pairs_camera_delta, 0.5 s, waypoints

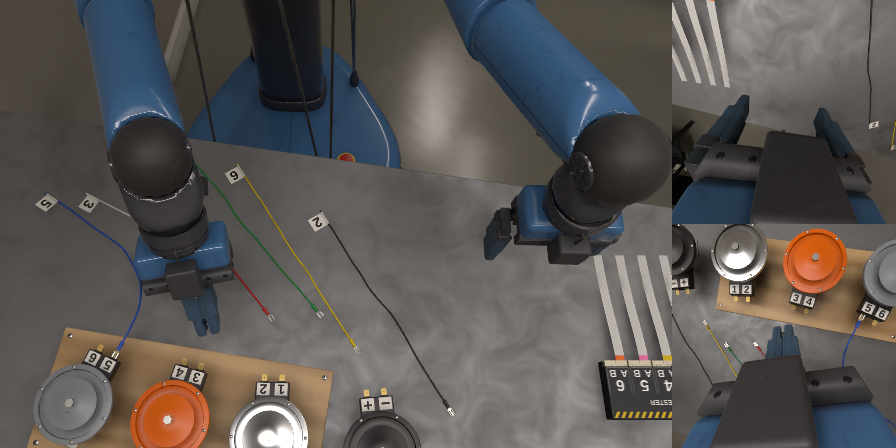R -152 113 700, 10 79 60, -98 18 -7, 4. L 234 27 698, 0 36 93, -100 -3 1, 94. Camera 775, 0 -36 -93

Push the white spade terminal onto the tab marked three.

R: position x=-7 y=+17 z=-30 rotation rx=+10.4 ry=+4.6 rz=+14.3 grip=+1 | L: position x=+0 y=+0 z=+0
